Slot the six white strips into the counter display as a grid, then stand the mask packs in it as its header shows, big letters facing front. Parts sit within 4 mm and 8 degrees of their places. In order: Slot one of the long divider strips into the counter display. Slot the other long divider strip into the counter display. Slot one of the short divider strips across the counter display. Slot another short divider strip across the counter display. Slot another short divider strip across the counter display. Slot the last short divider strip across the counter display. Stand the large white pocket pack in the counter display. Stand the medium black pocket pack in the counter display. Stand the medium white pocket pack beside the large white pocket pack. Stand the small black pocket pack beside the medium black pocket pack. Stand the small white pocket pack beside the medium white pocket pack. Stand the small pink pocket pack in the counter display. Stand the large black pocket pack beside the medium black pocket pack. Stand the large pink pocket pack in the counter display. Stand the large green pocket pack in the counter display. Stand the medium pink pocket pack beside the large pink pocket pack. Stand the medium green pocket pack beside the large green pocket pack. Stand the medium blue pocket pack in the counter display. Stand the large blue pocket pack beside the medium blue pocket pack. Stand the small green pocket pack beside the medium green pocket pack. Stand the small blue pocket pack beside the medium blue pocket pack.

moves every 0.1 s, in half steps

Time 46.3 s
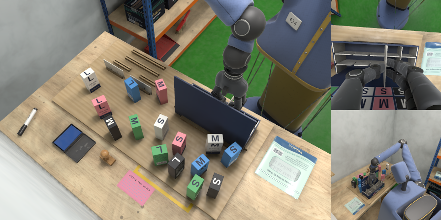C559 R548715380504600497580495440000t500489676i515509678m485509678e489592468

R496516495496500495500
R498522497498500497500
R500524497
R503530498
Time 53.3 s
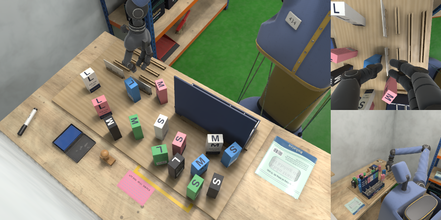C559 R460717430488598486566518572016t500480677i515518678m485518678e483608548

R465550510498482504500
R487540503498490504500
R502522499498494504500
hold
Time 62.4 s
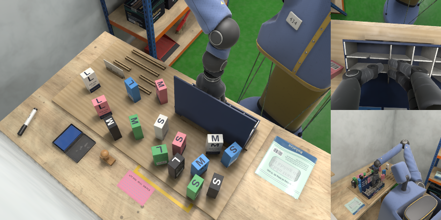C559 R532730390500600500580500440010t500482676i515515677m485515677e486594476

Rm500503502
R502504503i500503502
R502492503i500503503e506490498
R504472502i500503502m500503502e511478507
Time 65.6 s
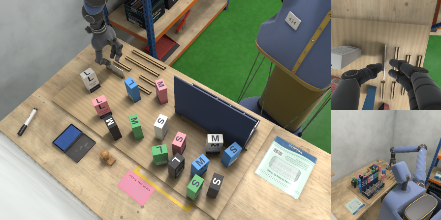C559 R431726449503600504560495580015t500480676i515518678m485518678e481607537

R502496499500500500500
hold
R502504499
R503522498
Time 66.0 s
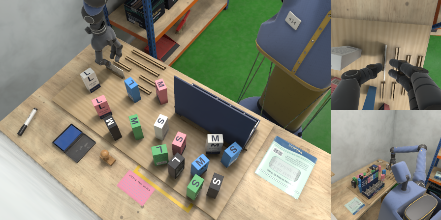C559 R431727449503600504560495580015t500480676i515518678m485518678e480607537

R504534499t500504500i500495500m500495500e483536498
R504534499
R504524499t500504500i500495500
Rt500504500i500495500m500495500
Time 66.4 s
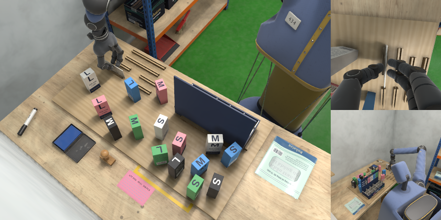C559 R431734449503600505560494580007t500484676i515513678m485514678e478612537

R503498498t500504500i500495500m500495500
Rt500504500i500495500m500495500
Rt500504500i500495500m500495500
Rt500503499i500497499m500498499
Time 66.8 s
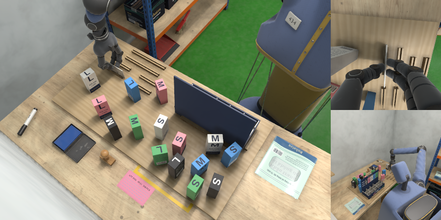C559 R431734449503600504560495580000t500487677i515509679m485510679e478612536

Rt500508496i500494497m500494497
R504488499t500513493i500490495m500491495
R504466499500502500500
R516438498500510500500t500513494i500490495m500490496
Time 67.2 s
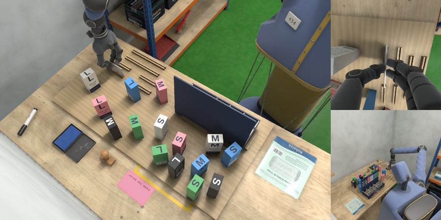C559 R431729448503600504561495579000t500489676i515509678m485509677e479611537

R543416497500520500500t500512495e518470517
R568408493500528500500e523466523
R592414485500536500500e520474522
R604426478502542499500e516478518
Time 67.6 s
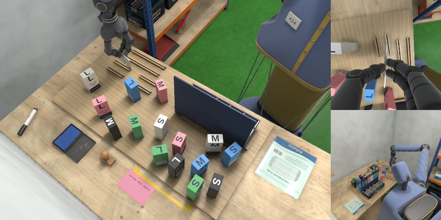C559 R447711446503600503578496563000t500489676i515509678m485509678e484604543

R611440470502548499500e513482510
R616450463500552497500e517470499
R617460458500552497500e521456488
R619468451500554497500e512464480
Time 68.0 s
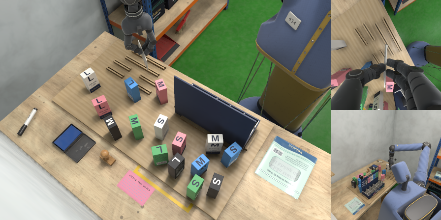C559 R472701438503600502596497528000t500489676i515509678m485509678e488596543

R618476447500556497500e502480473
R616486441499556498500e496486462
R613496433499554498500e494488449
R609504428499554498500e490490435
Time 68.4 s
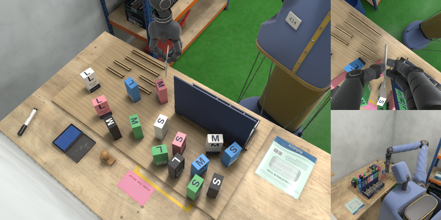C559 R496699425502600500599498486000t500489676i515509678m485509678e489590534

R605512424499552498500e487494424
R600522420499548498500e485496413
R595534417500542497500e484502398
R582542419498536497500e484512398
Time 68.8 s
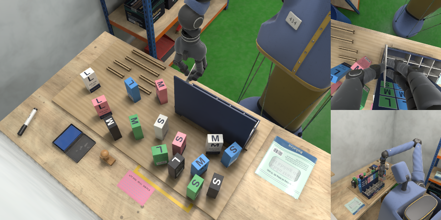C559 R517705407502600500588498453000t500489676i515509678m485509678e487587512

R560548431499530498500e483520412
R539546449499522498500e484526434
R519540473499512498500e483528465
R505528491497506500500e485524491
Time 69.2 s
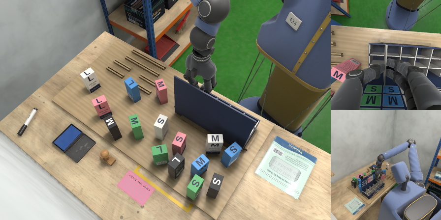C559 R523714398502600499581498441000t500489676i515509678m485509678e485590496

R502512499
hold
hold
hold
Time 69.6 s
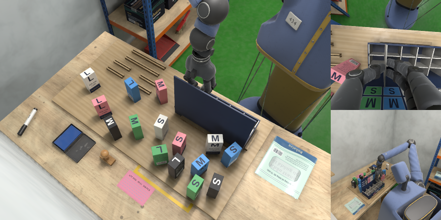C559 R524715398502600498580497441000t500489676i515509678m485509678e484592495

R499506496498500497500
R497516492495502494500
R498522494
R500522497497500500500
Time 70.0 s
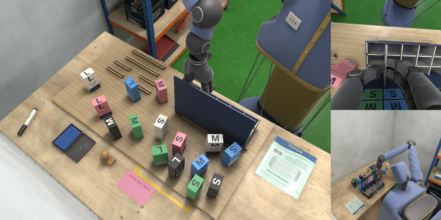C559 R523719397505600496580493440000t500489676i515509678m485509678e482596497

R504528499
R504536499e486524495
R503536500e488522494
R503530500e489520496
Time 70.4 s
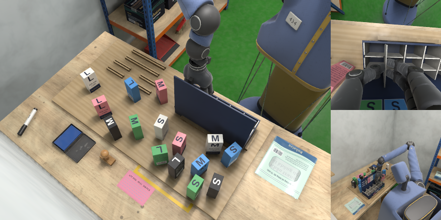C559 R523727397505600495580493440000t500489676i515508678m485509678e480600495

R503518500
R503506500500500500500
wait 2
Rt500506497i500495498m500495498
Rt500501500i500499500m500499500
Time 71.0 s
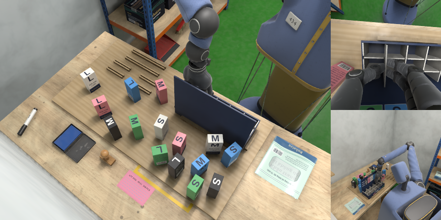C559 R523728397505600495580493440000t500488676i515509678m485509678e479601494

R504496499t500498500i500501500m500501500
Rt500497500i500503500m500503500
Rt500496500i500504500m500504500
R502498499i500504500m500504500
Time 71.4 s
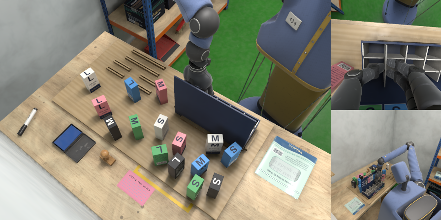C559 R523728397505600495580493440004t500485676i515511678m485512678e479601494

Ri500504500m500504500
Rt500499500i500503500m500503500
Rt500499500i500503500
hold
Rm500501500
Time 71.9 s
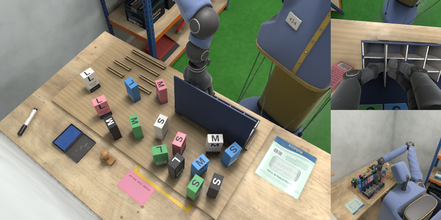C559 R523728397505600495580493440011t500483676i515516678m485516678e479601494

R503496500
R503492500
R504486499
R503480500502500503500
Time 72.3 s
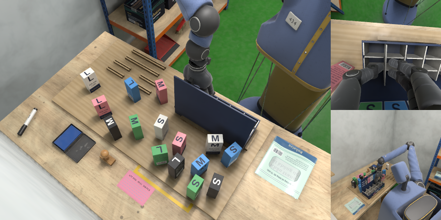C559 R523726397505600495580493440012t500483676i515516678m485517678e479600495

R501474502509500508500
R498476507510498510500
R491488512
R490500513
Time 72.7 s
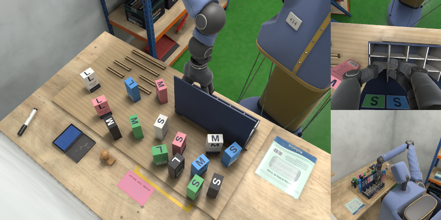C559 R521723399500600500581500441012t500483676i515517678m485517678e482595492

R493510508e495508506
R500516500e495508496
R503518498
R504520499
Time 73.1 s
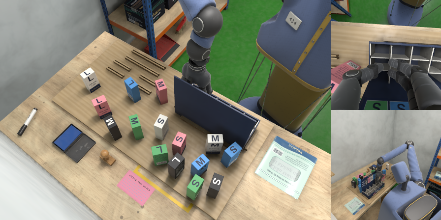C559 R520727400500600500581500441011t500483676i515516678m485516678e481597492

R504520499
R504520499
R503520500
R503518500m500503502
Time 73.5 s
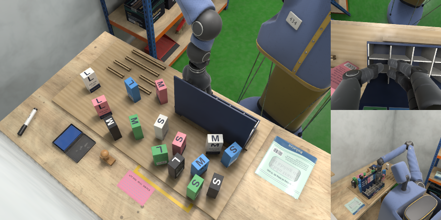C559 R520729399500600500581500441009t500483676i515514676m485514676e480599491

R501518502i500503502
Ri500504503m500505503
Ri500505504m500506504
R500510503i500506504m500507504
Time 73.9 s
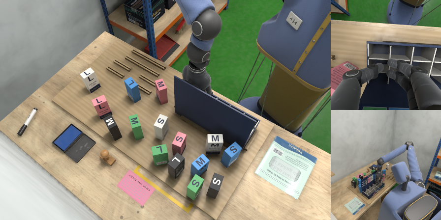C559 R520729399501600499581499441009t500483676i515514676m485513676e480600491

R501500502m500508504
R503482500i500506504m500507504e507486502
R504458499i500505503m500506503e513472510
R507454499i500499500m500501500e513476513
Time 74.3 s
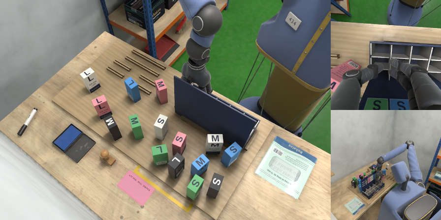C559 R520724399500600500581500441015t500483676i515520680m485521680e482596493

R506474501i500497498m500497498e505490509
Rm500496498
hold
hold
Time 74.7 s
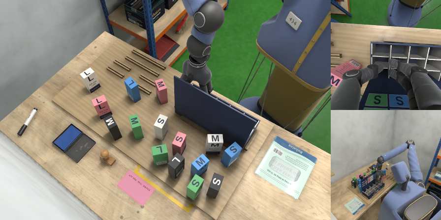C559 R520722400500600500581500441012t500482676i515517678m485517678e483594493

hold
R493482513t500495501i500504500m500503500
R478466530t500487500i500512500m500512500
R452460552500502500500t500479500i500520500m500520500
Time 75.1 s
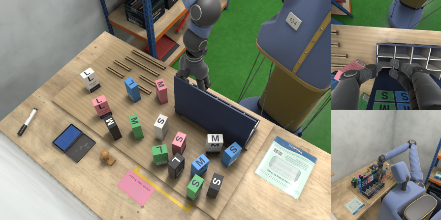C559 R516718404500600500580500441026t500475677i515523678m485523678e483593499

R429462568500506500500t500477500i500523500m500523500e501502606
R412466573500522500500e503508609
R403470567500538503500e503516602
R397474560500548503500e502522587
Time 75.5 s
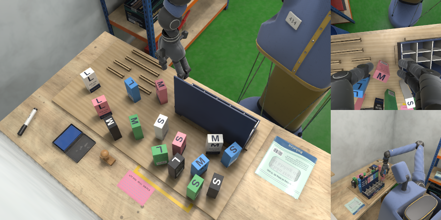C559 R495711420500600499567499425064t500456677i515542678m485542678e483595523

R395478554500556503500e502524572
R391482546501562504500e501522557
R391484542501566504500e499520538
R392486533501566504500e497516520
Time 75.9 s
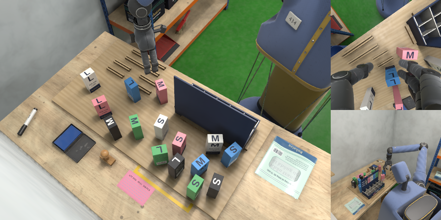C559 R470707430498600499525499403065t500455677i515543678m485543678e484600537

R392488523501566504500e494516505
R391492516502566506500e490514490
R389494510502566506500e487512477
R386496503502566506500e494490456
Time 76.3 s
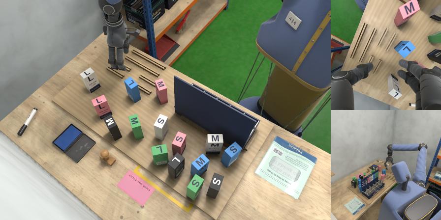C559 R445706434497600501475500403065t500455677i515543678m485543678e482602536

R381498496502566506500e495482441
R380500489502562506500e485498428
R383506482502556506500e479514420
R398512476502544506500
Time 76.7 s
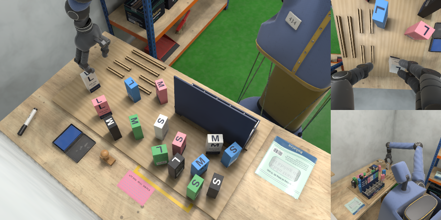C559 R419708431497600504436501424065t500455677i515543678m485543678e480601521

R419516477501532504500
R448516482501520504500
R473514488501512504500
R491506492
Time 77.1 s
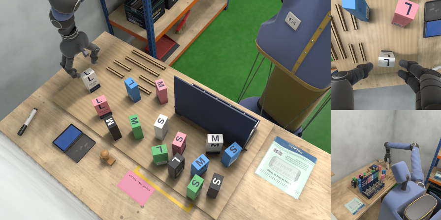C559 R408712428496600506426501433065t500455677i515543678m485543678e477605511

R502500496
hold
hold
R503520498
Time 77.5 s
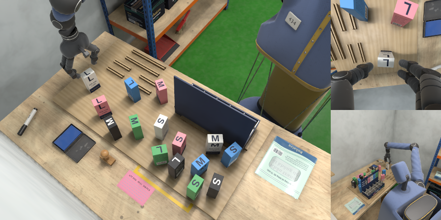C559 R408713427495600506426500433065t500455677i515543678m485543678e477606510

R505542496t500504500i500496500m500495500e489524493
R505544496t500505500i500495500
R505530496t500505500i500495500m500494500
R504514499500500503500t500506500i500495500m500494500
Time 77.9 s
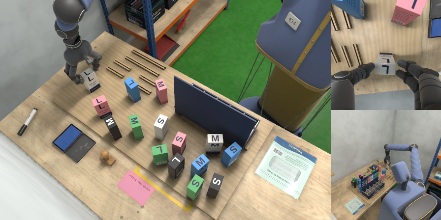C559 R409722427495600506426501433056t500460677i515539678m485538679e475609510

Rt500506500i500495500m500494500
Rt500506500i500494500m500494500
Rt500500499i500494500m500499500
Rt500503499i500498499m500497499
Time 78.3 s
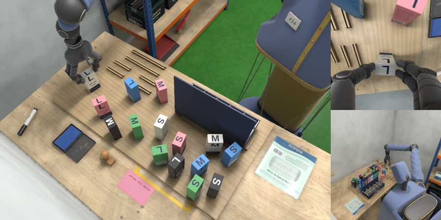C559 R409722427495600506426500433051t500461677i515535679m485535679e475610510

Rt500507498i500497499m500495498
R503494500t500511498i500496498m500493498
R504474499500496500500i500495499
R507448499500492500500
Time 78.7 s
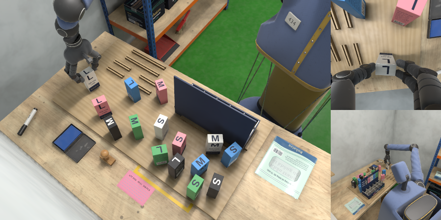C559 R409719427495600505427500432049t500464677i515535678m485535678e475609511

R516426501500488500500i500494499e514466499
R531414504501484502500e522456508
R562414508501480502500e525456529
R591420510502476499500e527458545
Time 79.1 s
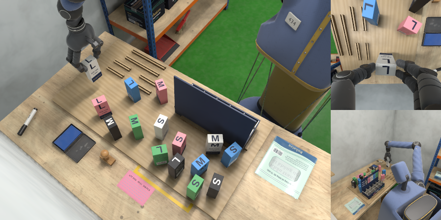C559 R418701428493600505437499422049t500464677i515535678m485535678e480599516

R606430509502472499500e527462548
R611440503502468499500e526468543
R616446496502466499500e525470536
R618450492502464499500e524472532
